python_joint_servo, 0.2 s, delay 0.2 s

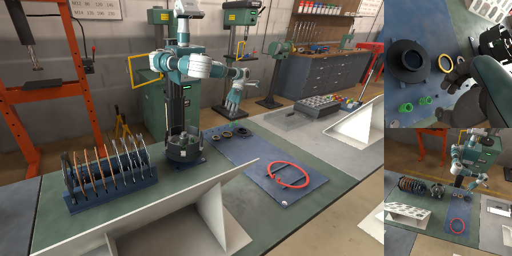R joints 95 -8 -103 96 -99 112 -36, 407 120 82, -12 -12 -99, 70 -71 0, 28, tips 14 26 124, 23 69 125, 7 69 125, -10 40 66, -22 39 60. Torso joints 696. Base. Camera 1120 -558 524, -75 44 -49, 50 87 2
arm.servo_j([1.660, -0.136, -1.798, 1.677, -1.730, 1.956, -0.630])
arm.gripper.move(0.028)
arm.move_thumb(0.014, 0.026, 0.124)
arm.move_index(0.023, 0.069, 0.125)
arm.move_middle(0.007, 0.069, 0.125)
arm.move_ring(-0.010, 0.040, 0.066)
arm.move_little(-0.022, 0.039, 0.060)
torso.move(0.696)
base.move(0.000, 0.000, 0.000)

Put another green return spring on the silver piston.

arm.servo_j([1.544, -0.125, -1.803, 1.658, -1.846, 1.974, -0.640])
arm.move_thumb(0.015, 0.026, 0.124)
arm.move_little(-0.021, 0.039, 0.060)
